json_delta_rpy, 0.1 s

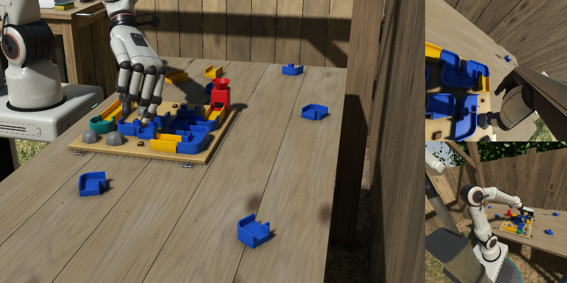R 476 -220 88, -17 -23 -96, 83 -56 -1, 35, tips 21 28 176, 21 106 178, 9 62 105, -14 57 94, -30 55 85. Base. Camera 970 -1284 545, -26 87 -42, 96 28 -1

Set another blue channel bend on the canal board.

{"arm": {"position": {"x": -0.8, "y": -17.6, "z": 0.5}, "rotation": {"roll": 1.1, "pitch": -0.9, "yaw": 1.3}}}
